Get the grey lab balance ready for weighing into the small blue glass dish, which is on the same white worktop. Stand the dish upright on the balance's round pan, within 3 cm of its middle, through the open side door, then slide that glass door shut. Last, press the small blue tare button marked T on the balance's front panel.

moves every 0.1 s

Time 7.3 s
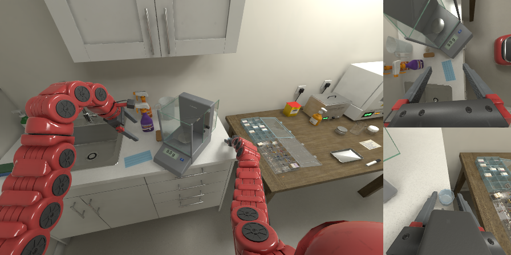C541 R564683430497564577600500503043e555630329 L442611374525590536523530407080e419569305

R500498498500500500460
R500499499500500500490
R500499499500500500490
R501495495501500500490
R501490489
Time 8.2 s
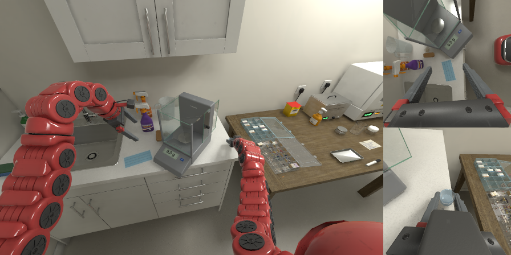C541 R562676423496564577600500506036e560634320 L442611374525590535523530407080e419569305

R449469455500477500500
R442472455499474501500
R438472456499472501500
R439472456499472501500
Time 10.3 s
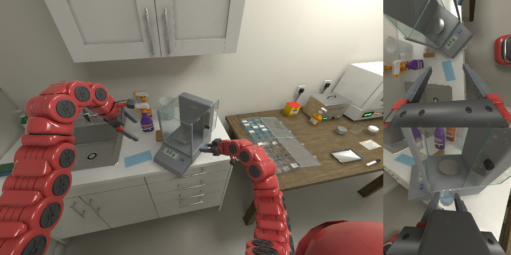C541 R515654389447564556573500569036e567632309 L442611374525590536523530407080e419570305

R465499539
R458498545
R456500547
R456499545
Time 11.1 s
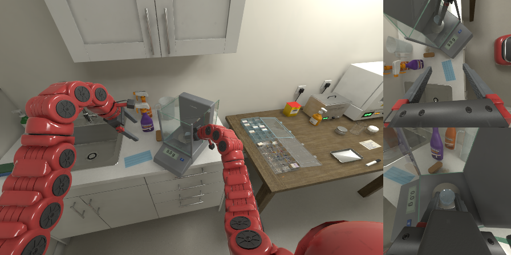C541 R493656414447564555572501569036e541625328 L442611374525590536523530407080e419570305

R487507510
R495507504500501499500
R499503502
hold
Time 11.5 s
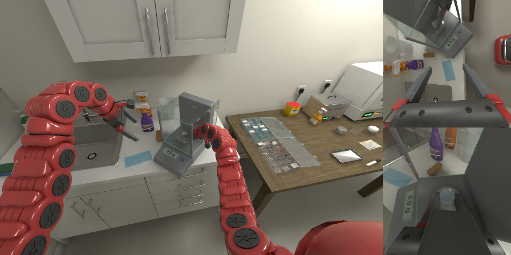C541 R490658416447564556573500569036e537624330 L442611374525590536523530407080e419570305

hold
hold
hold
R500499499500500500512
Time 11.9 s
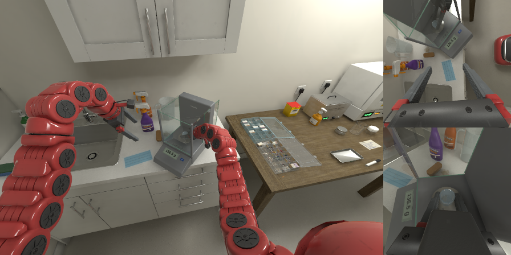C541 R490658417448564556573500568036e536624330 L442611374525590536523530407080e419570305

hold
hold
hold
R501497498
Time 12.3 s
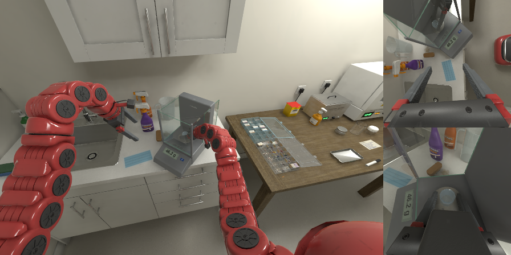C541 R490658417448564556573500568048e536624330 L442611374525590536523530407080e419570305

R506495494
R513491487
R524485476
R535480464
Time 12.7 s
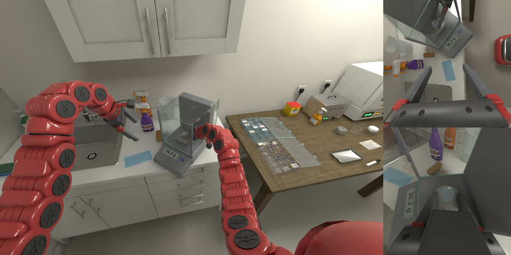C541 R493656414448564556573499568048e540625328 L442611374525590536523530407080e420570305

R542475454500499501500e554505472
R547472450500498501500e559500471
R548472451499494500500
R547473456499489500500
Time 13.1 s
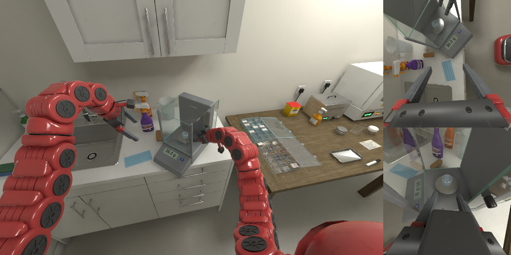C541 R506648401447564557573499569048e557626319 L442611374525590536523530407080e419570305

R543476466499485500500
R538480475499482500500
R529484484499484501500
R521488489499487501500
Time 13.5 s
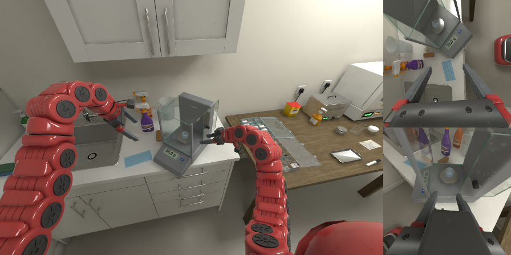C541 R517643393441564549563499578048e570622318 L442611374525590536523530407080e419570305

R512491494500492501500
hold
R502498497500498500500
hold
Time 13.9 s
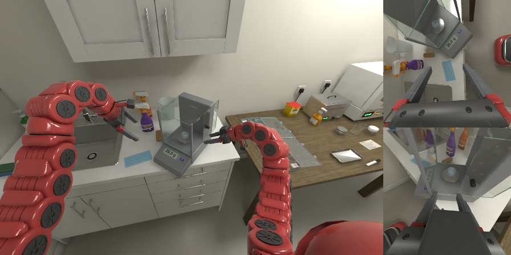C541 R521640391436564543555500583048e573621319 L442611374525590536523530407080e419570305

hold
hold
R504498506
R509497515
R516495529
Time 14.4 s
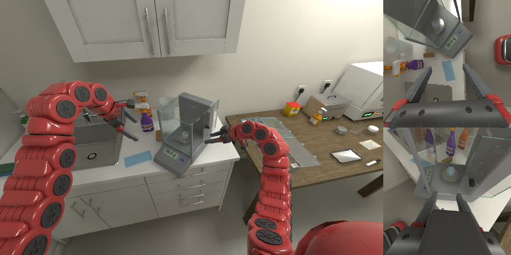C541 R522640392436564542555500583048e573620320 L442611374525590536523530407080e419570305

R520494539
R516494543
R506496539
R491496526
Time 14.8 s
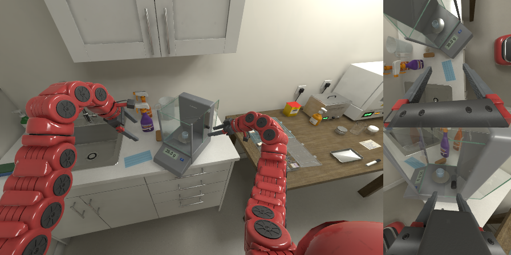C541 R527639404435564542555501584048e570613329 L442611374525590536523530407080e419570305

R481497512 L500499498
R474499492
R473499477
R473499465
